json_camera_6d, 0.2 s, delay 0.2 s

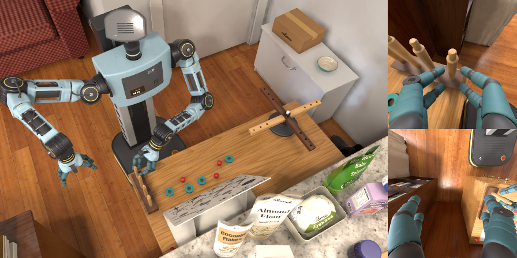R -464 174 1254, -2 54 84, 83 -46 31, 112, tips 19 -66 131, 19 66 131, -19 66 131, -19 -66 131. L -248 190 1450, -52 80 31, -71 -60 37, 27, tips 18 22 131, 19 -21 131, -19 -21 131, -19 21 131. Base. Camera 2087, 2 -54 -84
{"right": {"position": [-0.464, 0.174, 1.254], "rotation": [-0.555, -0.706, 0.440, 0.831, -0.459, 0.312], "gripper": 0.112, "thumb": [0.019, -0.066, 0.131], "index": [0.019, 0.066, 0.131], "middle": [-0.019, 0.066, 0.131], "ring": [-0.019, -0.066, 0.131]}, "left": {"position": [-0.248, 0.190, 1.450], "rotation": [-0.482, 0.032, -0.876, -0.708, -0.603, 0.368], "gripper": 0.027, "thumb": [0.018, 0.022, 0.131], "index": [0.019, -0.021, 0.131], "middle": [-0.019, -0.021, 0.131], "ring": [-0.019, 0.021, 0.131]}, "base": [0.000, 0.000, 0.000]}

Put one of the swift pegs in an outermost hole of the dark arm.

{"right": {"position": [-0.465, 0.174, 1.254], "rotation": [-0.555, -0.706, 0.440, 0.831, -0.459, 0.313], "gripper": 0.112, "thumb": [0.019, -0.066, 0.131], "index": [0.019, 0.066, 0.131], "middle": [-0.019, 0.066, 0.131], "ring": [-0.019, -0.066, 0.131]}, "left": {"position": [-0.249, 0.190, 1.449], "rotation": [-0.482, 0.031, -0.876, -0.709, -0.602, 0.368], "gripper": 0.016, "thumb": [0.018, 0.016, 0.131], "index": [0.019, -0.016, 0.131], "middle": [-0.019, -0.016, 0.131], "ring": [-0.019, 0.015, 0.131]}, "base": [0.000, 0.000, 0.000]}
